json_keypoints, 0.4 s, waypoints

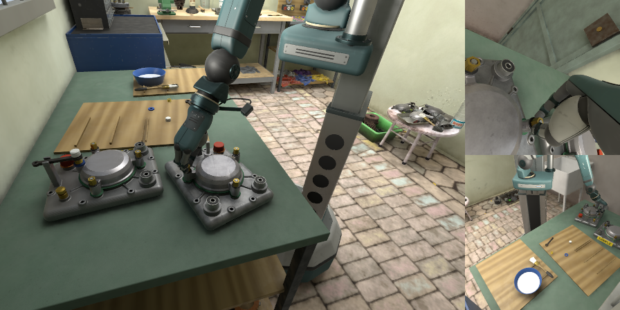R 169 596 879, 19 1 -98, -6 100 0, 0, tips 11 36 123, 16 56 125, 6 44 64. Base. Camera -133 946 1251, 38 -71 -59, -86 -50 6
{"arm": {"points": [146.6, 595.4, 997.2, 169.6, 586.2, 879.4, 168.5, 606.2, 879.3], "thumb": [11.3, 35.5, 123.2], "index": [16.4, 56.1, 124.5], "middle": [6.3, 44.2, 63.6]}, "base": [0.0, 0.0, 0.000]}

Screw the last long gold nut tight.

{"arm": {"points": [150.3, 595.4, 998.5, 170.5, 585.9, 880.1, 169.9, 605.9, 880.1], "thumb": [21.1, 71.4, 104.4], "index": [23.6, 23.3, 105.5], "middle": [6.3, 45.2, 62.1]}}
